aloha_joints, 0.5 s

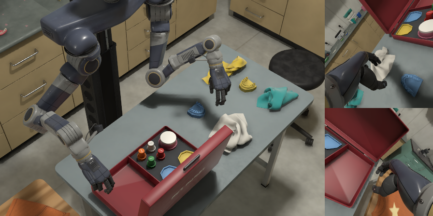R joints 98 51 -67 106 60 -81 -9, 403 -449 972, 0 1 -100, 100 0 0, 38, tips 15 20 124, 24 74 125, 6 73 125, -10 40 66, -22 39 60. L joints -42 24 63 120 8 -107 -48, 423 194 938, 0 -1 -100, -88 47 0, 60, tips 15 -9 124, 24 -84 126, 6 -84 126, -10 -41 66, -21 -39 59. Torso joints 604. Base. Camera 1147 -961 2353, -45 50 -74, 74 67 0
[-0.735, 0.422, 1.107, 2.091, 0.131, -1.864, -0.839, 0.63, 0.015, -0.009, 0.124, 0.024, -0.084, 0.126, 0.006, -0.084, 0.126, -0.010, -0.041, 0.066, -0.021, -0.039, 0.059, 1.716, 0.885, -1.162, 1.845, 1.048, -1.416, -0.160, 0.40, 0.015, 0.020, 0.124, 0.024, 0.074, 0.125, 0.006, 0.073, 0.125, -0.010, 0.040, 0.066, -0.022, 0.039, 0.060, 0.604, 0.000, 0.000, 0.000]

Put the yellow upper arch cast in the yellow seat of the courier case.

[-0.396, 0.510, 1.102, 1.999, 0.132, -1.931, -1.046, 0.76, 0.015, -0.002, 0.124, 0.024, -0.092, 0.126, 0.006, -0.092, 0.126, -0.010, -0.041, 0.065, -0.021, -0.039, 0.059, 1.715, 0.887, -1.161, 1.846, 1.049, -1.417, -0.159, 0.40, 0.015, 0.020, 0.124, 0.024, 0.074, 0.125, 0.006, 0.073, 0.125, -0.010, 0.040, 0.066, -0.022, 0.039, 0.060, 0.604, 0.000, 0.000, 0.000]
